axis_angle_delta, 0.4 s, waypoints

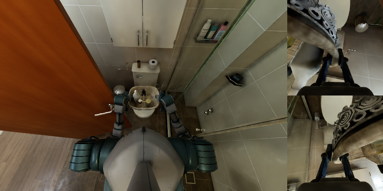R 448 -127 1005, 57 16 -81, -10 99 12, 18. L 450 118 1007, 56 -18 -81, 9 98 -15, 14. Base. Head 0 62. Camera 52 -1 1768, 47 0 -88, 0 -100 0

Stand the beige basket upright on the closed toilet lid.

right position: -0.1 0.0 -9.9; rotation: 0.39 0.90 -0.20 0.1; gripper: 0.0
left position: -0.1 0.0 -10.0; rotation: 0.52 0.85 -0.05 0.1; gripper: 0.0
base: 0.0 0.0 0.0
head: 0.1 0.0
